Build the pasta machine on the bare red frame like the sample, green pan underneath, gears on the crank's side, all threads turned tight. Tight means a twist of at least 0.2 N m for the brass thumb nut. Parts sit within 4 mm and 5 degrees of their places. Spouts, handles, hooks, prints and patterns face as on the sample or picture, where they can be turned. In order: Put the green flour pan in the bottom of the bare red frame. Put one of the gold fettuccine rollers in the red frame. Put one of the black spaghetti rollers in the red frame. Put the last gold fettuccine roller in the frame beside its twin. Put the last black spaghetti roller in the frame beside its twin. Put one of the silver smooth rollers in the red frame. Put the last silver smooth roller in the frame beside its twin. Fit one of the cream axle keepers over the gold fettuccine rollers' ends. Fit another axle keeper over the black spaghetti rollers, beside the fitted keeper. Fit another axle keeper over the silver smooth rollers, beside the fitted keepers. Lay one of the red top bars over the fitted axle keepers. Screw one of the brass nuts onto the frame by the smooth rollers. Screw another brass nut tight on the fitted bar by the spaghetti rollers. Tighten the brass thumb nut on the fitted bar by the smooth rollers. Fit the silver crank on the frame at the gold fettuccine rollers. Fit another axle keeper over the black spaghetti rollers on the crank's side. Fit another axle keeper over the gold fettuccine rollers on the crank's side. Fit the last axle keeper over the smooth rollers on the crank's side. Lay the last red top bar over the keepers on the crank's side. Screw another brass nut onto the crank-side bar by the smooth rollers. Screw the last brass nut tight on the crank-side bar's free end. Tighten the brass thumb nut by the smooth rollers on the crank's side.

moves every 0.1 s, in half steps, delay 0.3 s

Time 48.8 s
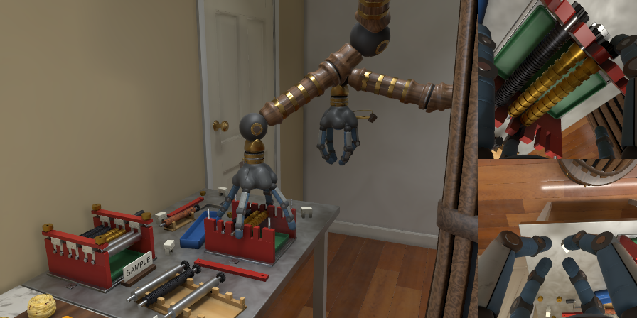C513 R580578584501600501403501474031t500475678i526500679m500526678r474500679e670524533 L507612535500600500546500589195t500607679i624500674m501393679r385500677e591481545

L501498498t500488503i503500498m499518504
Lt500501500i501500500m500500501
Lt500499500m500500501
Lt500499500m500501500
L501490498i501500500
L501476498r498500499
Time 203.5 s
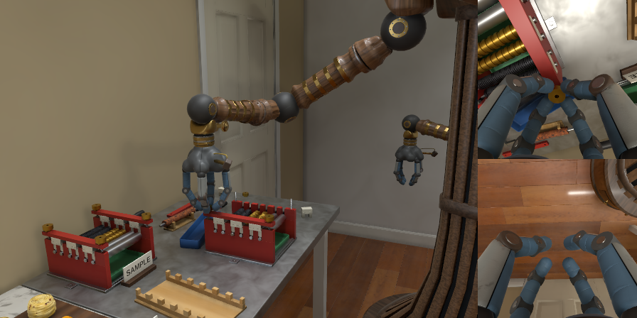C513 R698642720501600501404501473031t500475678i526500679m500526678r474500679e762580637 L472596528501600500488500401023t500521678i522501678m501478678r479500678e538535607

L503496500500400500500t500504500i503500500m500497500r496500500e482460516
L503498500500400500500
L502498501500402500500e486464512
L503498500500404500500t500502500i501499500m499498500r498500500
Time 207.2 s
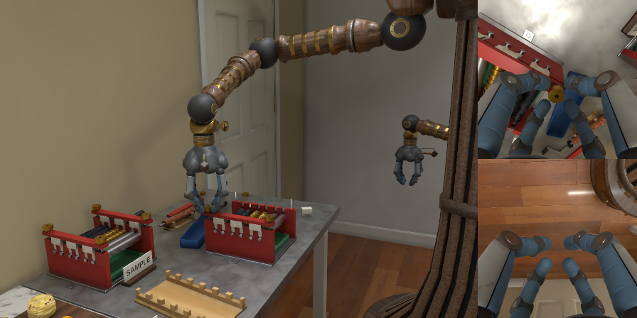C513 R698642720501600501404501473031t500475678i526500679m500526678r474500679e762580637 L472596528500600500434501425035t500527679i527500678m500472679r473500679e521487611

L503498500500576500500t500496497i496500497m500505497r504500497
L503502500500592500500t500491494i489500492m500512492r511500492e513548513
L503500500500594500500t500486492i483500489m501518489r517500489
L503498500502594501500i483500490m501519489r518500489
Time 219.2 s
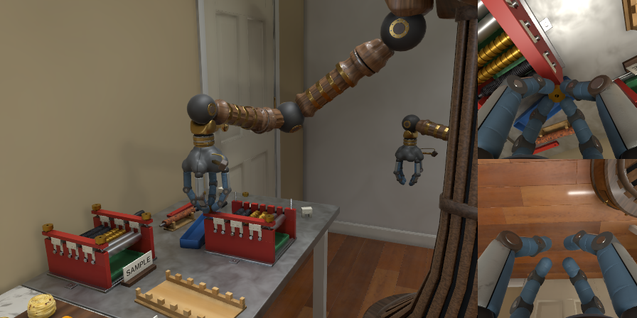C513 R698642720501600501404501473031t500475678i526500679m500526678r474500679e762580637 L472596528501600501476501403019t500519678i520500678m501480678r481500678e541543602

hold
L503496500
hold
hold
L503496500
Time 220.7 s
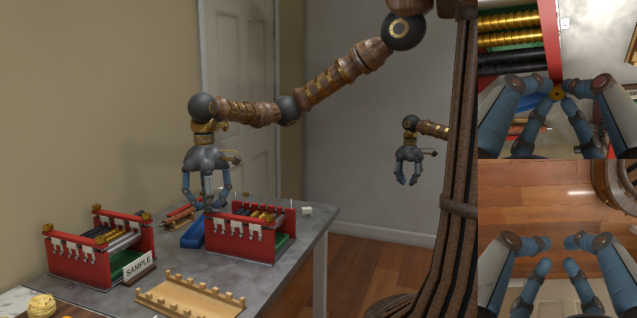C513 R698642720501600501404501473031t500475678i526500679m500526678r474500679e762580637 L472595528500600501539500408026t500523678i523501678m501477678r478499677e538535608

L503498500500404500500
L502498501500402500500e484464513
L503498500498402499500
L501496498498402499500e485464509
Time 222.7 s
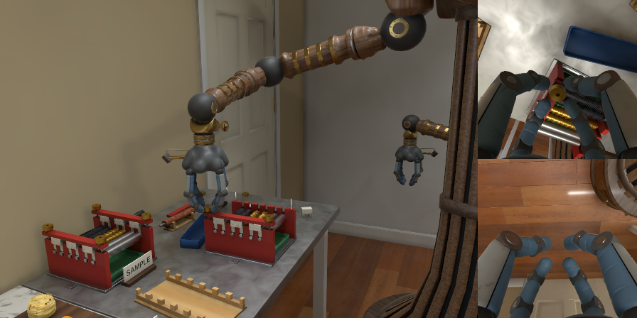C513 R698642720501600501404501473031t500475678i526500679m500526678r474500679e762580637 L472595528500600501417500556037t500528679i528500679m500472679r472500679e525502614

L503496500500406500500e496482499
L504498498500406500500
L503498500500406500500e494476498
L503498500500410500500e488450493
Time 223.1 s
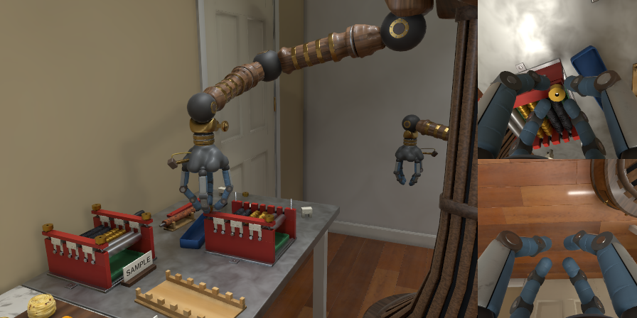C513 R698642720501600501404501473031t500475678i526500679m500526678r474500679e762580637 L472595528501600500401501488037t500528679i528500679m500472679r472500679e524497614

L503496500500440500500
L503496500500476500500e497486498
hold
hold
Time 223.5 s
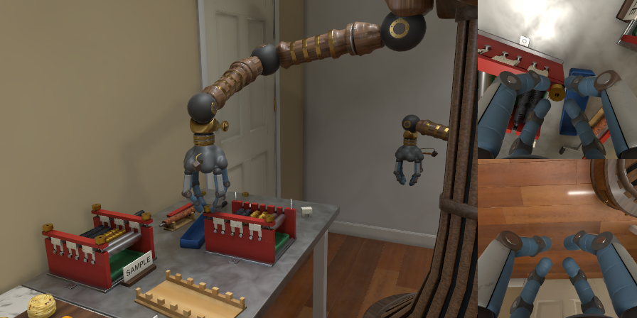C513 R698642720501600501404501473031t500475678i526500679m500526678r474500679e762580637 L472595528500600501431501428037t500528679i528500679m500472679r472500679e522490612

hold
hold
L501498498
L501500498
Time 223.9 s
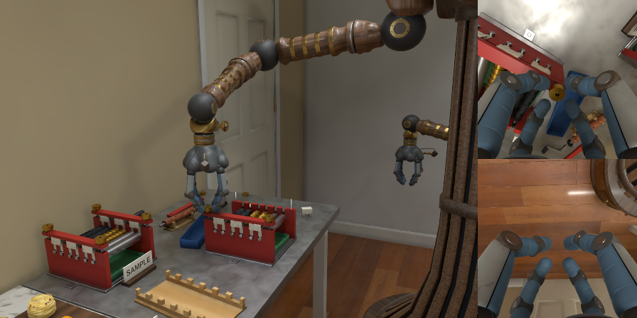C513 R698642720501600501404501473031t500475678i526500679m500526678r474500679e762580637 L472595528500600501435501424037t500528679i528500679m500472679r472500679e521489612

L503500500
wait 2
L503498500t500498500i499500500m500502500r501500500
Lt500492500i493500500m500508500r507500500
L503498500497500500500t500488500i489500500m500512500r512500500
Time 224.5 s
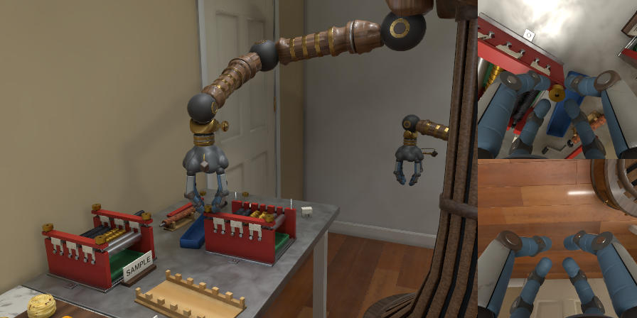C513 R698642720501600501404501473031t500475678i526500679m500526678r474500679e762580637 L472596528500600501434501425037t500528679i528500679m500472679r472500679e521490612

L503498500497508500500t500489500i488500500m500512500r512500500
L503498500500540500500t500499500i495500500m500501499r503500500e509536507
L503500500501574498500t500494496i494500496m499509495r508500495
L503502500500592500500t500487492i484501490m501519489r518498489
L503498500502594501500t500481489i476502484m501527484r526498483
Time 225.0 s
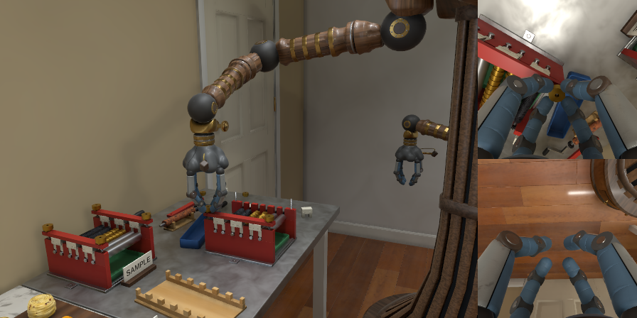C513 R698642720501600501404501473031t500475678i526500679m500526678r474500679e762580637 L472595528500600500430500429022t500520681i521500681m500478681r479501681e523493613

L503496500502594501500t500479488i473502482m501530481r529498481e504518501
L503496500500594500500
L503496500500594500500t500480488i474503483e506518502
L503496500500594500500
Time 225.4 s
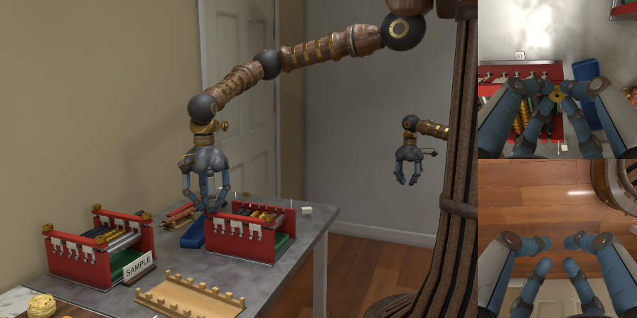C513 R698642720501600501404501473031t500475678i526500679m500526678r474500679e762580637 L472596528501600500401500489019t500518679i519499678m500480679r481501679e524499614

L503496500502592501500e506518502
L504496498502592501500
L504496498500594500500e506520499
L503496500500594500500i474504484m503529482r529496482
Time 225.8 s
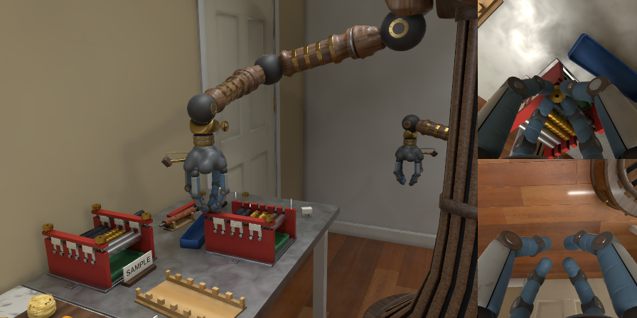C513 R698642720501600501404501473031t500475678i526500679m500526678r474500679e762580637 L472596528501600500418501558018t500518679i519499678m499480679r481501679e526503614

L501496498500594500500
L504496498500594500500e508526499
L504496498500596500500i475506484m505529481r529494481
L504496498502598501500e507522498
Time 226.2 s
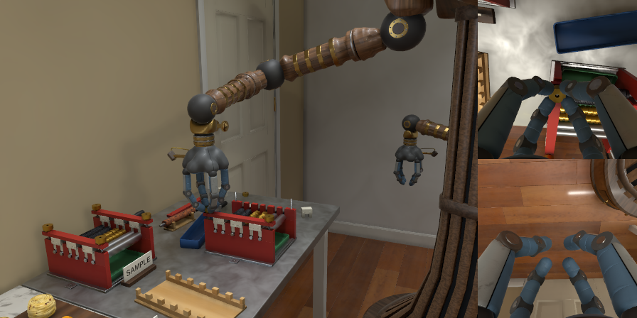C513 R698642720501600501404501473031t500475678i526500679m500526678r474500679e762580637 L472596528501600500476500597018t500518679i518498678m498480679r480502679e528509614

L502496497502598501500i476508484m507529481r529492481
L502496497500600500500
L502494497500600500500t499480488i476511485m510529482r529489481e511530496
L502496497500600500500
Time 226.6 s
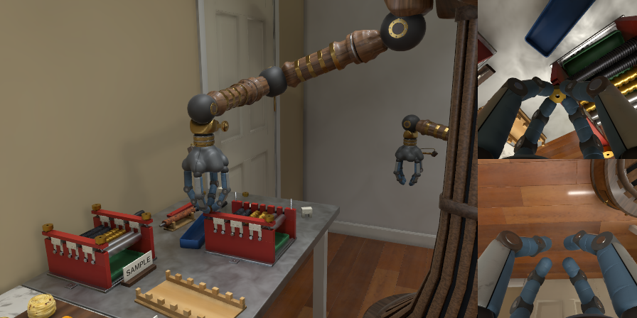C513 R698642720501600501404501473031t500475678i526500679m500526678r474500679e762580637 L472596528500600500548500588018t500518679i518496678m496481679r480504679e529515614

L502494497500574500500t499479488i477514485m514529482r529486481
L501494498500534500500t499479487i476517484m516528482r527484482
Lt499479487i473520482r524482483
Lt499479487i473522482m517527482r523480484
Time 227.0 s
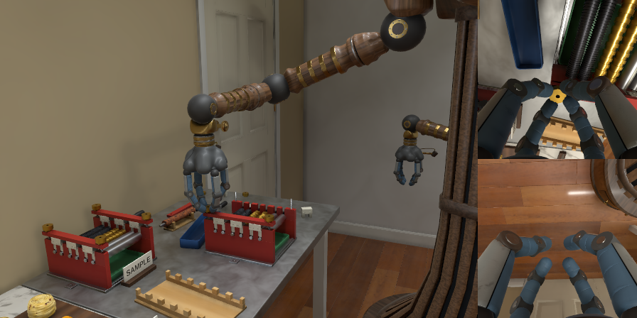C513 R698642720501600501404501473031t500475678i526500679m500526678r474500679e762581637 L473596528501600500594499535018t500519679i518492678m493481678r483507678e532522613

Lt499480488i473520482m515527483r523482485
Lt499490495i486509493m504513494r512493494
Lt500501500i499500500m499500500r500501500
Li501500500m500499500r499500500
L500496500t500501499i502501500m501498499r499499499
Lt500501499i503501500m502498499r499498499
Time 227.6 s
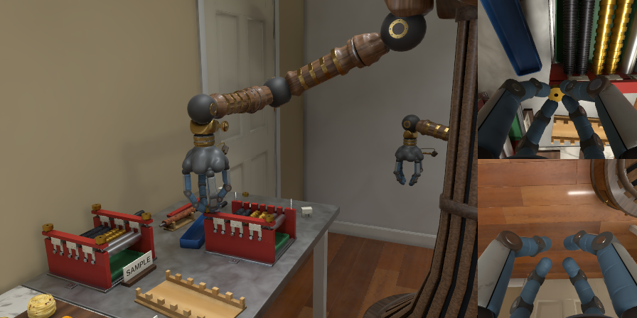C513 R698642720501600501404501473031t500475678i526500679m500526678r474500679e762581637 L473596528501600500596499528018t500519679i520492678m493482679r484508678e532522613

Lt500502499i504501500m502497500r498498499
Lt500507499i508504500m504492500r491495500
Lt500507500i505506501m505493501r490494501
Lt500504500i504506500r491492501
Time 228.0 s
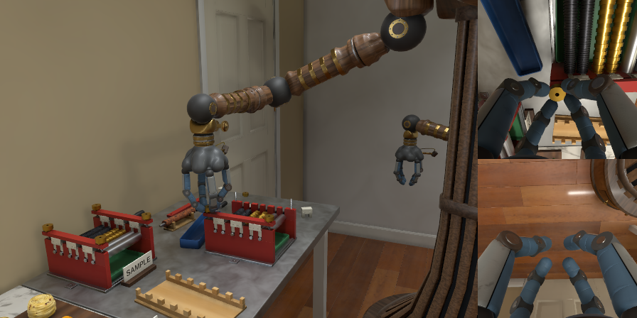C513 R698642720501600501404501474031t500475678i526500679m500526678r474500679e762581637 L472596528501600500596499527024t500523679i523492678m493479678r480509677e532522612

Li501504500m503498500r497495501
Lm502499500
hold
hold
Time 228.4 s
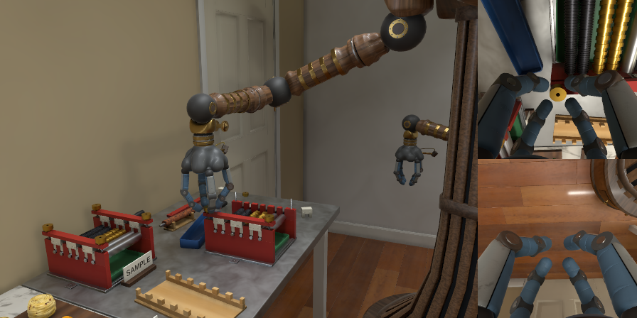C513 R698642720501600501404501474031t500475678i526500679m500526678r474500679e762581637 L472596528501600500596499527037t500529679i528498679m498472679r471501678e532522613

Lt500501500i502501500m500498500r499500500
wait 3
L503494500
L503478500e498486506
L506460499502494501500e494476508
L515448494502468501500e491468511
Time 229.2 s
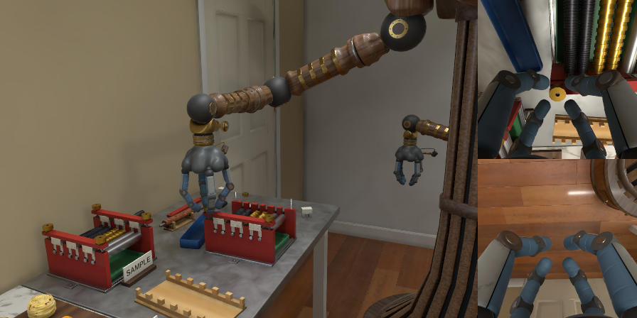C513 R698642720501600501404501473031t500475678i526500679m500526678r474500679e762581637 L472596528501600500596499527040t500529679i530500678m500470679r470500678e532522612

L527448485500440500500e490464513
L534466483500416500500e491466511
L539490480500402500500e493472509
L540498478498398499500e492472507
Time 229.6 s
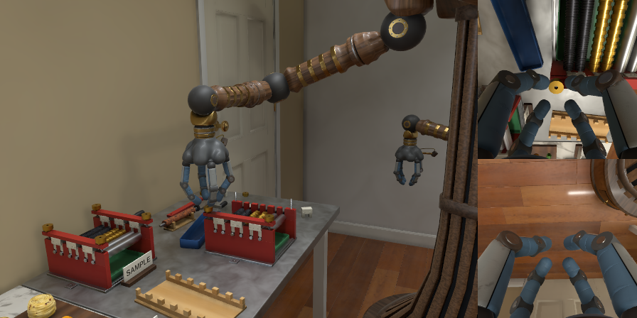C513 R698642720501600501404501473031t500475678i526500679m500526678r474500679e762580637 L474587527500600500590500543040t500529679i530500678m500470679r470500679e530515614

L542498479498398499500e493474505
L542496479500398500500e493476502
L542498479500398500500e491476498
L542498479500398500500e491474498
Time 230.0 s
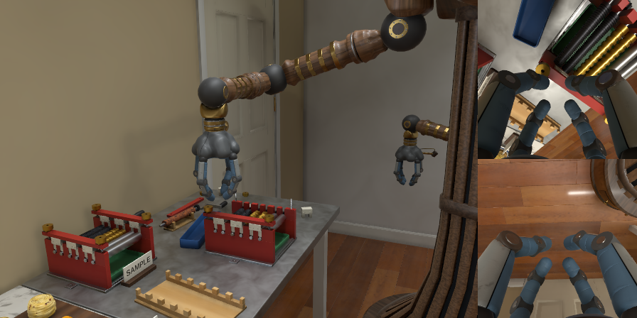C513 R698642720501600501404501473031t500475678i526500679m500526678r474500679e762580637 L482585523500600500537500593040t500529679i530500678m500470679r470500679e528508616

L542496479500396500500e491474498
L540498478500396500500e491476495
L539498480500398500500e489472494
L542498479500398500500
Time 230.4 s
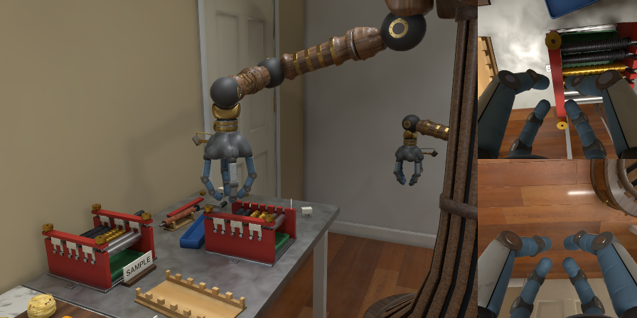C513 R698642720501600501404501473031t500475678i526500679m500526678r474500679e762580637 L491585518500600500460500592040t500530679i530500678m500470679r470500679e526503615

L542496479500398500500
L542496479498398499500e490476490
L542498479501398498500e487470484
L539498480500398500500e488472483
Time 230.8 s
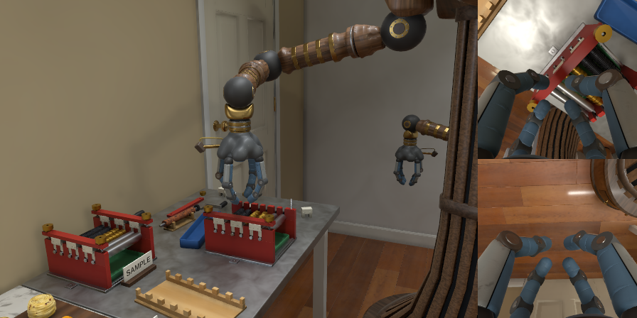C513 R698642720501600501404501473031t500475678i526500679m500526678r474500679e762580637 L500585514499600500407499536040t500530679i530500678m500470679r470500679e523497613

L540498478500398500500e490478484
L542498479500398500500e490478484
L539504483500404500500e491482483
L528528487500428500500e494500485
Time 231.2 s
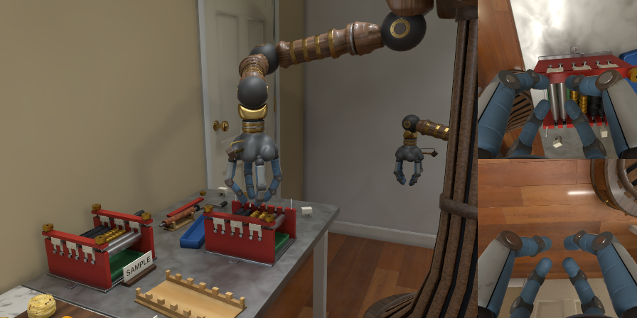C513 R698642720501600501404501473031t500475678i526500679m500526678r474500679e762580637 L508585509499600500409499459040t500530679i530500678m500470679r470500679e520491609

L519550489501456498500e495518483
L508550496501480498500
L504536498
L503518500
